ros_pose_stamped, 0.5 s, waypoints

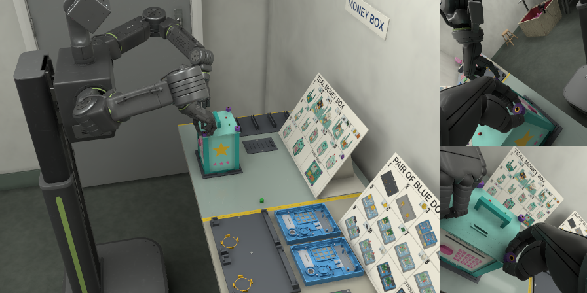R 414 -72 185, -1 -1 -100, 99 -13 -1, 13, tips 11 25 104, 21 50 105, 6 51 105, -8 33 49, -18 33 44. L 416 66 186, 0 0 -100, 24 97 0, 12, tips 13 -27 104, 21 -53 106, 5 -50 104, -8 -33 49, -18 -33 45. Base. Camera 198 -1426 1092, 16 80 -58, 98 -21 -2
right_pose: {position: {x: 0.4140, y: -0.0716, z: 0.1855}, orientation: {x: -0.752, y: -0.659, z: 0.004, w: 0.000}}
right_gripper: {position: 0.0127}
right_thumb: {thumb_x: 0.0115, thumb_y: 0.0252, thumb_z: 0.1043}
right_index: {index_x: 0.0206, index_y: 0.0497, index_z: 0.1045}
right_middle: {middle_x: 0.0059, middle_y: 0.0513, middle_z: 0.1048}
right_ring: {ring_x: -0.0079, ring_y: 0.0333, ring_z: 0.0488}
right_little: {little_x: -0.0178, little_y: 0.0333, little_z: 0.0438}
left_pose: {position: {x: 0.4159, y: 0.0661, z: 0.1859}, orientation: {x: 0.122, y: 0.993, z: 0.000, w: 0.000}}
left_gripper: {position: 0.0116}
left_thumb: {thumb_x: 0.0129, thumb_y: -0.0272, thumb_z: 0.1040}
left_index: {index_x: 0.0206, index_y: -0.0531, index_z: 0.1059}
left_middle: {middle_x: 0.0054, middle_y: -0.0497, middle_z: 0.1042}
left_ring: {ring_x: -0.0083, ring_y: -0.0332, ring_z: 0.0495}
left_little: {little_x: -0.0178, little_y: -0.0327, little_z: 0.0446}
base: {forward: 0.0000, left: 0.0000, turn_left: 0.000}

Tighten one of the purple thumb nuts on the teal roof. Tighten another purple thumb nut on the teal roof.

right_pose: {position: {x: 0.4138, y: -0.0713, z: 0.1940}, orientation: {x: -0.711, y: -0.703, z: 0.005, w: 0.001}}
right_gripper: {position: 0.0159}
right_thumb: {thumb_x: 0.0115, thumb_y: 0.0240, thumb_z: 0.1044}
right_index: {index_x: 0.0207, index_y: 0.0522, index_z: 0.1049}
right_middle: {middle_x: 0.0055, middle_y: 0.0536, middle_z: 0.1050}
right_ring: {ring_x: -0.0074, ring_y: 0.0328, ring_z: 0.0484}
right_little: {little_x: -0.0179, little_y: 0.0329, little_z: 0.0435}
left_pose: {position: {x: 0.4134, y: 0.0671, z: 0.1945}, orientation: {x: 0.061, y: 0.998, z: -0.001, w: 0.000}}
left_gripper: {position: 0.0147}
left_thumb: {thumb_x: 0.0129, thumb_y: -0.0260, thumb_z: 0.1041}
left_index: {index_x: 0.0209, index_y: -0.0556, index_z: 0.1062}
left_middle: {middle_x: 0.0054, middle_y: -0.0521, middle_z: 0.1046}
left_ring: {ring_x: -0.0084, ring_y: -0.0334, ring_z: 0.0493}
left_little: {little_x: -0.0179, little_y: -0.0329, little_z: 0.0454}
base: {forward: -0.0001, left: -0.0003, turn_left: 0.001}
